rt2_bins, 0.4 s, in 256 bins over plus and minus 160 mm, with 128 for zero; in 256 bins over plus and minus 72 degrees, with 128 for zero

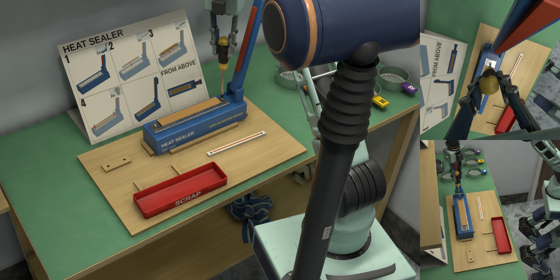R 626 50 1020, 0 -2 -100, -66 -75 1, 31. Camera -561 508 1806, 70 -25 -66, -32 -95 2

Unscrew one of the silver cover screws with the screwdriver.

0 127 130 128 128 128 219 254
